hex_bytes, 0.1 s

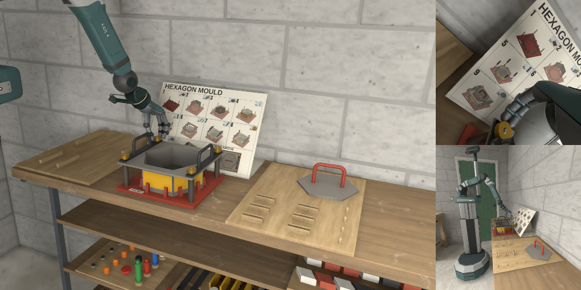R -201 434 1235, 10 99 -8, 59 0 81, 29, tips 15 25 125, 21 68 126, 4 70 126. Base. Camera 553, 1 35 94, 100 -3 0

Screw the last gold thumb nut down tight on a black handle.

7F1803804800800800B517FE8177FD8008008007F37FE805800800800
